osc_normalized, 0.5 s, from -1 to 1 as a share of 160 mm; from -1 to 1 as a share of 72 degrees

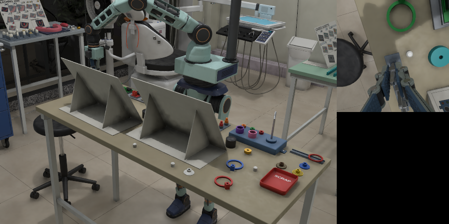R 332 -489 937, -1 0 -100, 1 100 0, 12. Base. Camera 1662 1149 1676, -70 -58 -41, -64 76 3

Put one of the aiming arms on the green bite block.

[-0.007, 0.020, 0.288, 0.000, 0.000, 0.000, 1.00, 0.000, 0.000, 0.000]
